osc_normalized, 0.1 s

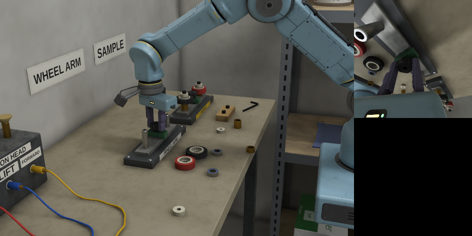R 622 155 918, 0 0 -100, 93 -36 0, 31. Camera 190 1119 1337, 33 -87 -36, -94 -34 -3

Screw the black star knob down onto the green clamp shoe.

[-0.010, -0.019, 0.000, -0.001, -0.002, -0.351, 1.00]
